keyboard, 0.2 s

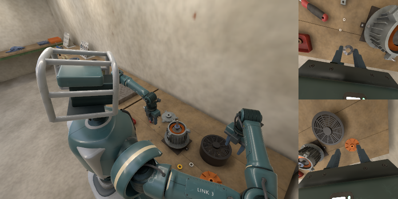R 348 617 372, 0 100 1, 51 1 -86, 50. L -37 711 663, 1 100 -1, 65 -1 -76, 32. Base. Camera 869, -6 61 79, 100 10 0

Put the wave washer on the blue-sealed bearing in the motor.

L> d38 r38 s15 x6
